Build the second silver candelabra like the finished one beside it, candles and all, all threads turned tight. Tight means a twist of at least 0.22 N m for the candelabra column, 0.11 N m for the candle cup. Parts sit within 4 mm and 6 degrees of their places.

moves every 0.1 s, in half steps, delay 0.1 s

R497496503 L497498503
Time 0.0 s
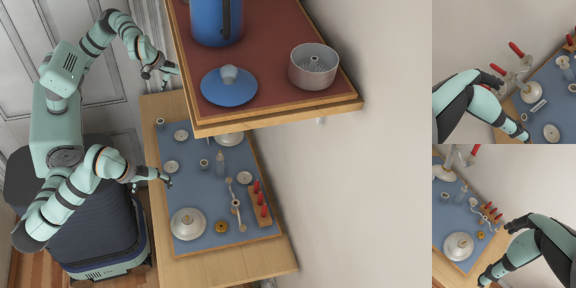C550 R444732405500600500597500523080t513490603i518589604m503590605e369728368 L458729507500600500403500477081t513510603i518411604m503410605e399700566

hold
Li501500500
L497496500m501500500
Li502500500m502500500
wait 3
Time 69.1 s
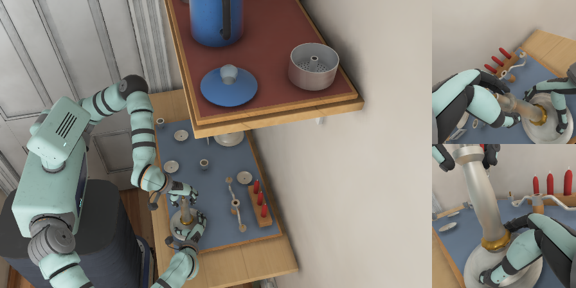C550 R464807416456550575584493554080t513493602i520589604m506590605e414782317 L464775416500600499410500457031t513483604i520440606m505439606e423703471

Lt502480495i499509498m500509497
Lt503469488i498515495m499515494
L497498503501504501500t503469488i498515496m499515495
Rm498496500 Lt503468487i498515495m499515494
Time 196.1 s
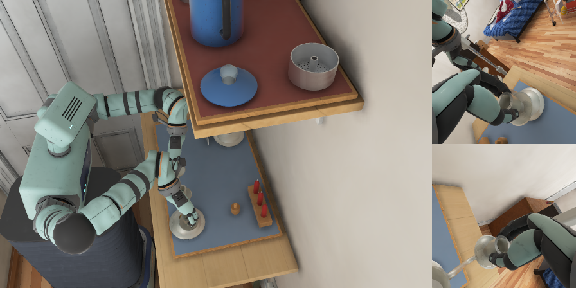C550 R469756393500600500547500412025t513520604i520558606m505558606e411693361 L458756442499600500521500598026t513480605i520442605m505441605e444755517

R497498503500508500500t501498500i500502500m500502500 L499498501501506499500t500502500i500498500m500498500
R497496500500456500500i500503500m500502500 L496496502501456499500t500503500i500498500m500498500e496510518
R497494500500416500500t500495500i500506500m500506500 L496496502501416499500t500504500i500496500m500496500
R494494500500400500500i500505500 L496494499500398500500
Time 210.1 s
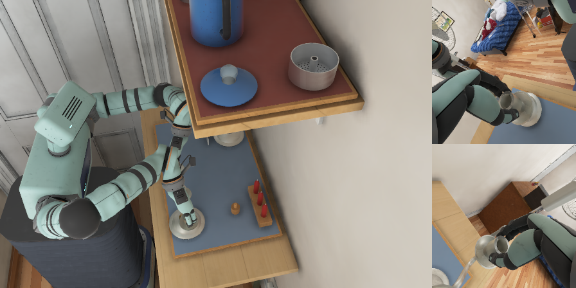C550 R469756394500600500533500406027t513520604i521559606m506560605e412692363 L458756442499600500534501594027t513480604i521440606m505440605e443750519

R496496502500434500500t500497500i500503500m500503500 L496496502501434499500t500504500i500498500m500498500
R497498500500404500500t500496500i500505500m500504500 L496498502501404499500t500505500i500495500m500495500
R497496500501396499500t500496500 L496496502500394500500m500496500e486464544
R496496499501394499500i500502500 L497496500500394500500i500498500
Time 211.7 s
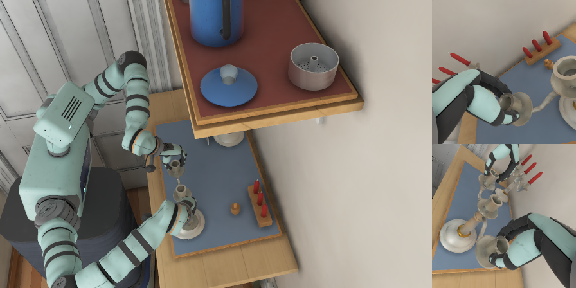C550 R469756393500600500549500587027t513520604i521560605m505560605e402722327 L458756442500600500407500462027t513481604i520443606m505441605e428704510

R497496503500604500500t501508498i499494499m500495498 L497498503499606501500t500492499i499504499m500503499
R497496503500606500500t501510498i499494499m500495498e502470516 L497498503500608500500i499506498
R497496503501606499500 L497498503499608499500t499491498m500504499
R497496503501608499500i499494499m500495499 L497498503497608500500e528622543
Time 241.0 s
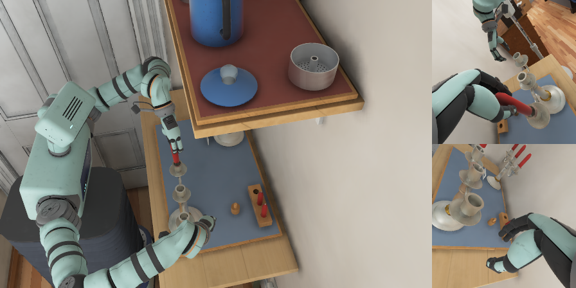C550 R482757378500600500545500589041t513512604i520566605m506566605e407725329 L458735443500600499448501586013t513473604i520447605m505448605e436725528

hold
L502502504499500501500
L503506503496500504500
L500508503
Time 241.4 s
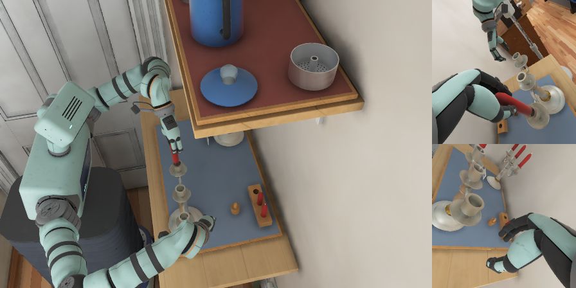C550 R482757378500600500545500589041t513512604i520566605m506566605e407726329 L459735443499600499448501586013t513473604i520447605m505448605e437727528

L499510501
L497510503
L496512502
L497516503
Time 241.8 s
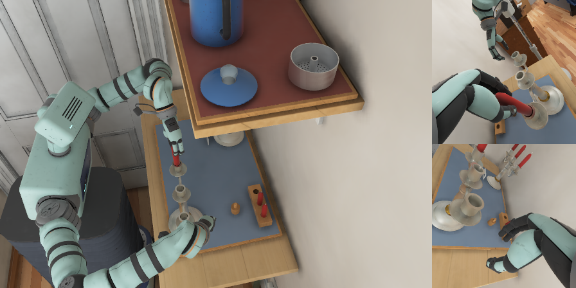C550 R482757378500600500545500589041t513512604i520566605m506566605e407725329 L459738443498600498448501586013t513473604i520447605m505448605e437729529

L497520503
L497518503
L499512501
hold
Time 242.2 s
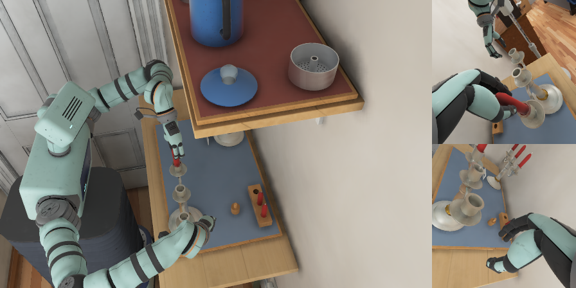C550 R482757378500600500545500589041t513512604i520566605m506566605e407726329 L459743443498600498448501586013t513473604i520447605m505448605e438731530

hold
hold
R512502519500510500500t500502500i500499500m500499500 L497498503500498500500t500494498i500503499m500503499
R528510537500522500500t500507499i500497499m500497499 L497498503500496500500t500499500i500501500m500501500
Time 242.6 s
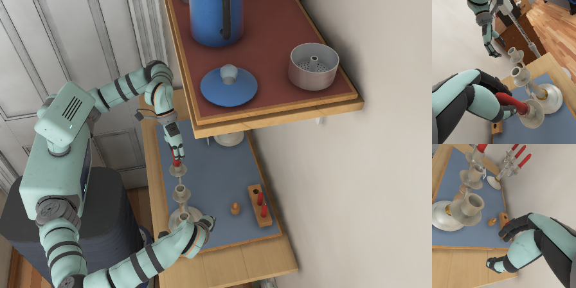C550 R483758380500600500548500588041t513512604i520566605m506566605e408725329 L459743443498600498448501585013t513473604i520447605m505448605e438731530

R540514551500528500500t500502500i500499500m500499500 Lt500501500i500499500m500499500
R547516558500534500500t500506500i500497500m500497500 Lt500501500i500498500m500498500
R551518562500536497500t500499500i500499500m500500501 Lt500502500i500497500m500497500
R551520562500536497500t500499500i500499500 L497494503t500503500i500497500m500497500
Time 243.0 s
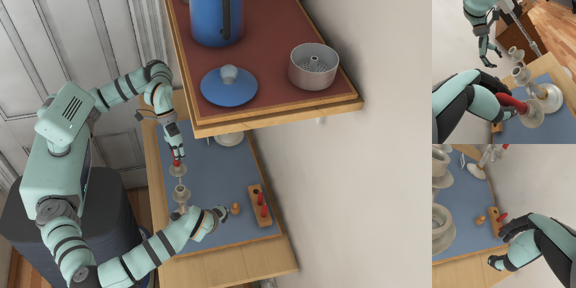C550 R494762392499600500568500573033t513517604i520563605m506563605e417724336 L459743443498600498447501585017t513475604i520444605m505446605e437731530

R550518561500536497500e549484552 L496478502t500508500i500493500m500492500
R550518561500536497500 L496460502i500495500
R548518562499536499500 L496448502500494500500i500496500
R550520561499536499500m500500499 L497442503500490500500
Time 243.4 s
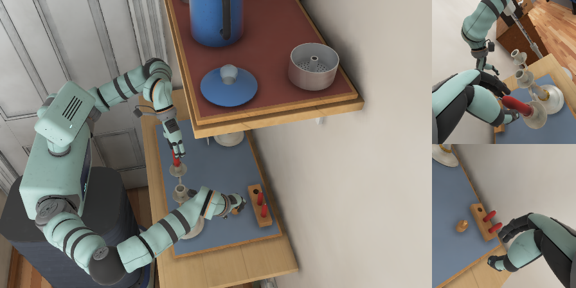C550 R505767405499600500585501552035t513516604i520563605m506564606e427721348 L459736443498600498445501584031t513482604i520439605m505439605e436726529

R550518561500536497500 L499440510501486499500
R550520561501536499500 L502446518501480499500t500501500
R550520561500536497500 L505472538501478499500
R550522561500536497500 L509502558501478499500
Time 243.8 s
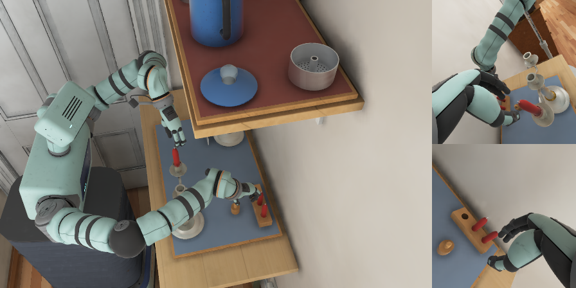C550 R517772418499600500596501528035t513515604i520563605m506564605e437720365 L460726448499600499435500576033t513483604i520438605m505438605e432718530

R551524562499536499500 L512530566501476499500
R548524560499536499500e533524608 L512546563501474499500
R538524547500532497500 L508542546503478500500
R526520533500524497500 L502530524503486500500
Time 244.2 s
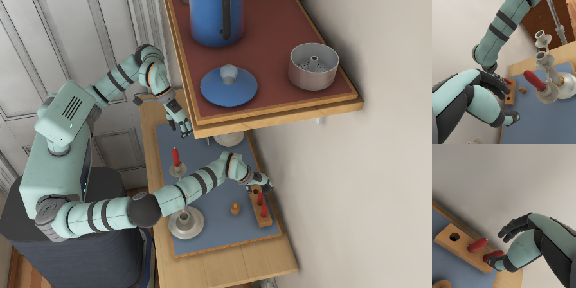C550 R528778431499600500600501502035t513515604i520563605m506564605e443724386 L463735461500600500422500563033t512483604i520438605m505438605e428721541

R512512514500512497500 L499516507e503516508
R501502501 Le506512500
hold
hold
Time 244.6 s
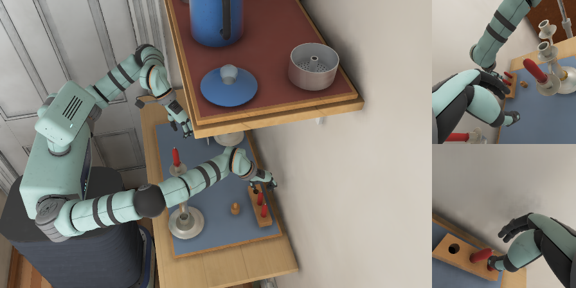C550 R530780433500600500600500497035t513515604i520563605m506564605e444727391 L463738462500600500420499561033t512483604i520438605m505438605e428722542

hold
hold
R494498497
R496498496 L497496497500498500500
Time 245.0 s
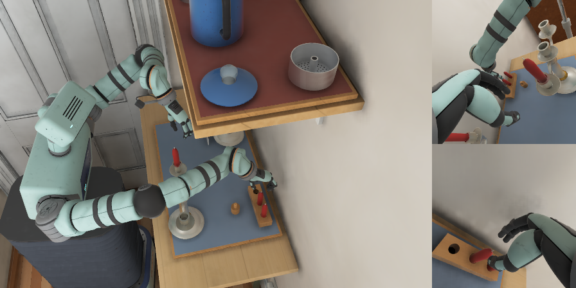C550 R529780433500600500600500497035t513515604i520563605m506564605e444727390 L463737462500600500420499561033t512483604i520438605m505438605e428722542

hold
hold
hold
R496518499
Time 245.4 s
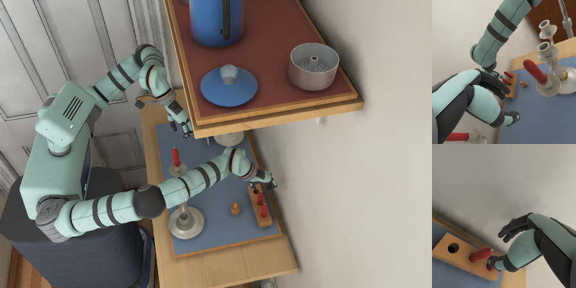C550 R529780432500600500600500497035t513515604i520563605m506564605e444727390 L463737462499600500420499560033t512483604i520438605m505438605e428722542

R494540497
R496550499
R497550497
R496538499
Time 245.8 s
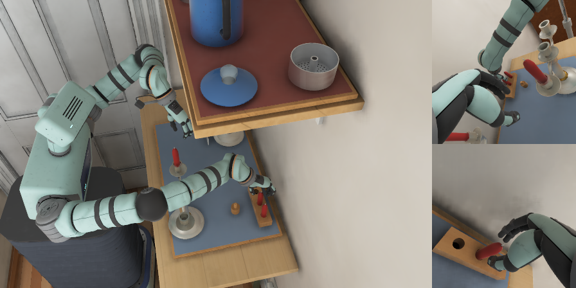C550 R529791432500600500600500497035t513515604i520563605m506564605e446731390 L463737462499600500420499560033t512483604i520438605m505438605e428722542

R496524499e507516513
R496510499
R496500499500500500500
hold
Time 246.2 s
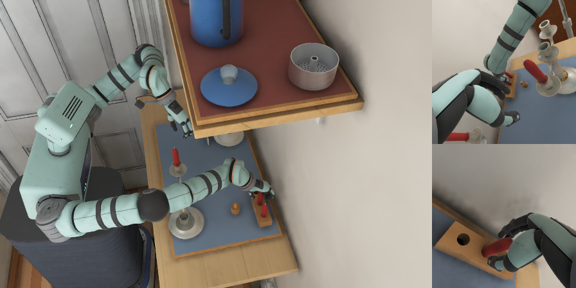C550 R529794432500600500600500497035t513515604i520563605m506564605e446732390 L463737462500600500420499560033t512483604i520438605m505438605e428722542

R497496500t500502500i500498500m500498500
Rt500508500i500492500m500492500
Rt500511500i500489500m500489500
Rt500511500i500488500m500489500
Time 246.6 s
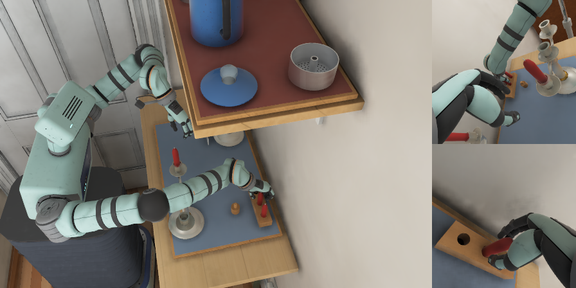C550 R529794432500600500600500497023t513521604i520557605m506557605e446732390 L463737462499600500420499560033t512483604i520438605m505438605e428722542

Rt500501500i500499500m499500500
Rt500504499i500498499m500499499
Rt501509497i499497498m500497498
Rt501513496i499493498m500493498
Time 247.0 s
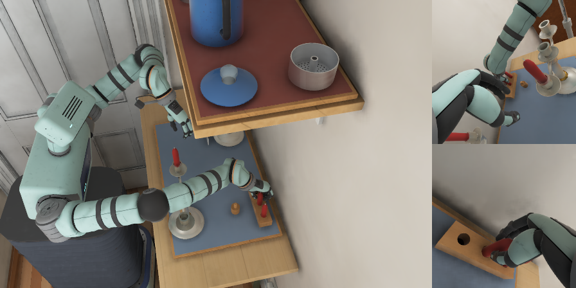C550 R529794432500600500600500497015t513526604i520553605m506554604e446732390 L463737462500600500420499560033t512483604i520438605m505438605e428722542

R496494499
R496478499
R497462500
R496452499500496500500
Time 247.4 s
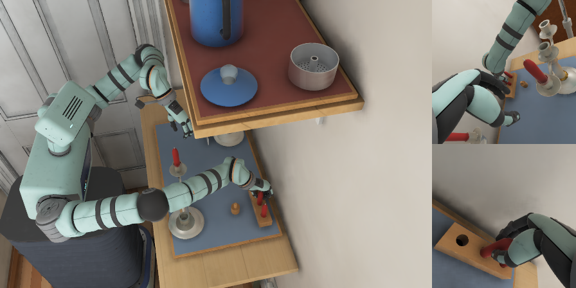C550 R529790432500600500600500497013t513527604i520552605m505553605e446730390 L463737462499600500420499560033t512483604i520438605m505438605e428722542

R491444497500492500500
R477430495500488500500
R457422490500482500500
R440418487500480500500e469442448
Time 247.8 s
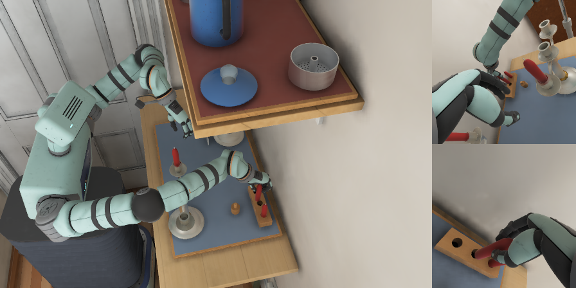C550 R525776431500600500600500506013t513527604i520552605m505553605e442722383 L463737462499600500420499560033t512483604i520438605m505438605e428722542

R432418485500480500500
R425422484500480503500
R422428484500478503500
R422430484501478501500 L499498499
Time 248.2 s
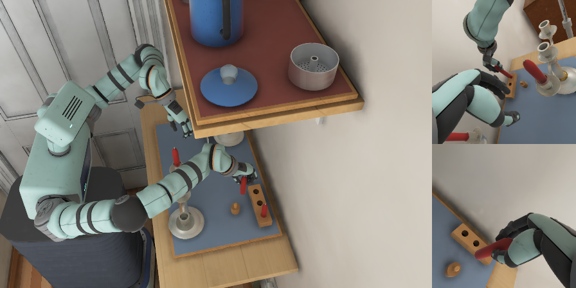C550 R509760428500600500598500522013t513527604i520552605m505553605e433710370 L463737462499600500420499560033t512483604i520438605m505438605e428722542

R420430482501478501500
R419432481499480501500
R416434484499480501500
R413436484500478503500e455482457
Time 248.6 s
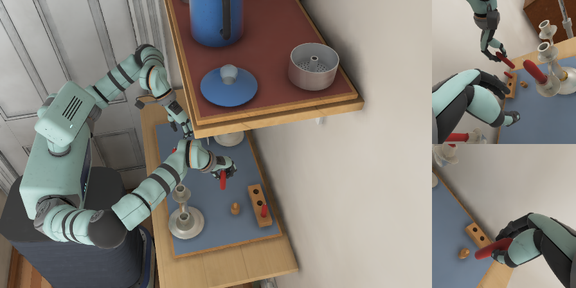C550 R492745424501600500593499537013t513527604i520552605m505553605e422705357 L463737461499600500420499560033t512483604i520438605m505438605e428722542

R415440482500478503500e454484459
R413442481499478501500
R412446483499480501500
R416460484500482503500
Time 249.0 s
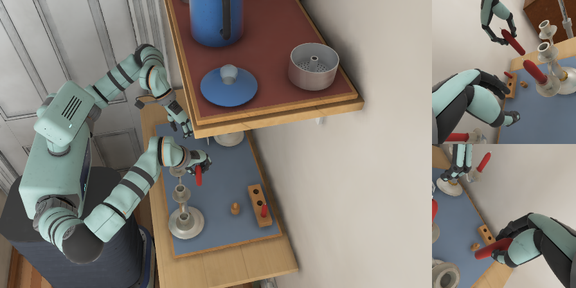C550 R473733420501600500585499552013t513527604i520552605m505553605e411702347 L463737461499600500420499560033t512483604i520438605m505438605e428722542

R426478485500484503500
R452504490500488503500
R479522496
R492518500499498501500 L499498501
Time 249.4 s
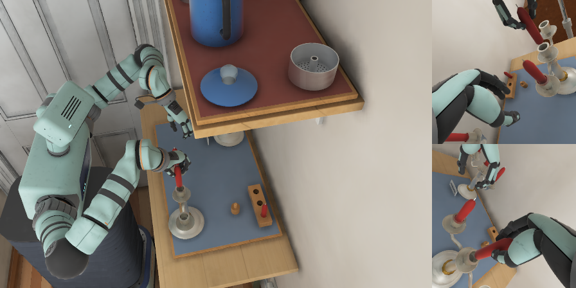C550 R462734418500600500581500559013t513527604i520552605m505553605e406705341 L463737461500600500420499560033t512483604i520438605m505438605e428722542

R496504502499498501500
hold
hold
R497498500
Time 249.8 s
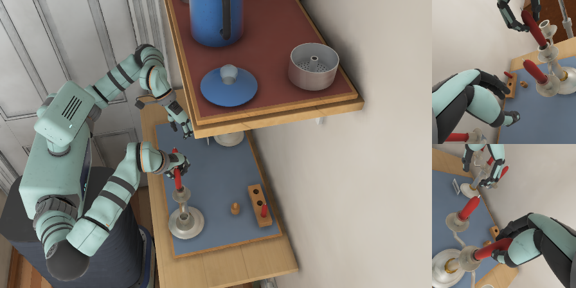C550 R462734418500600500580500560013t513527604i520552605m505553605e406705341 L463737461499600500420499560033t512483604i520438605m505438605e428722542

hold
R500498500
R501498501
hold
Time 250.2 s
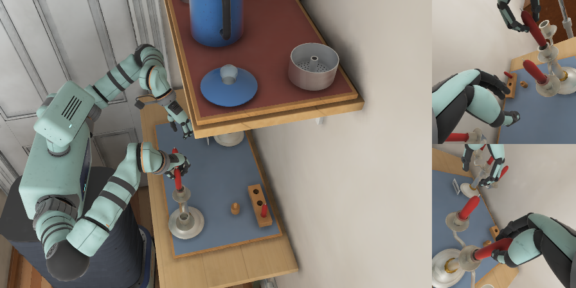C550 R462735417500600500580501560013t513527604i520552605m505553605e407705341 L463737461499600500420499560033t512483604i520438605m505438605e428722542

hold
hold
R496500502501500496500
R496504504501500493500
R497508503500500494500
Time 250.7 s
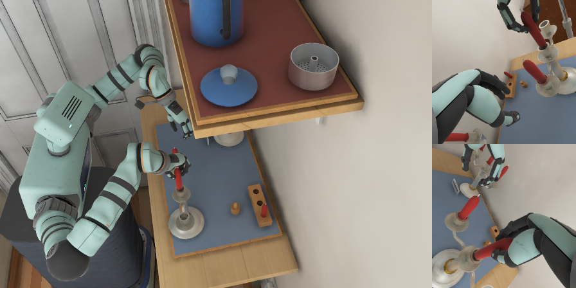C550 R462735418502600500580499560013t513527604i520552605m505553605e406705340 L463737461500600500420499560033t512483604i520438605m505438605e428722542

R499512501
R499518501
R497524500t501510497m499494497
R497522500
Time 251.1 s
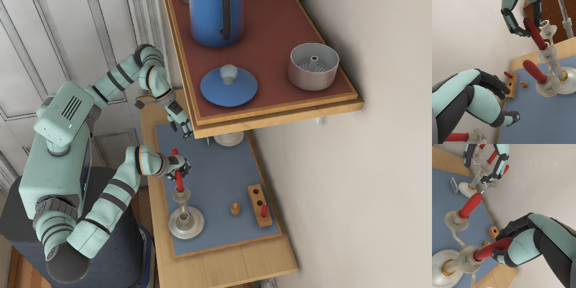C550 R463739418503600500580498560013t513527604i520552605m505553605e407707340 L463737461500600500420499560033t512483604i520438605m505438605e428722542

R497516500
R497508500
hold
hold
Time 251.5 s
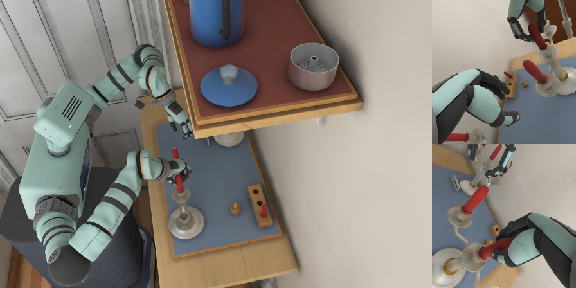C550 R463743418503600500580497560013t513527604i520552605m505552604e407708339 L463737461500600500420499560033t512483604i520438605m505438605e428722542

hold
hold
hold
R497496503
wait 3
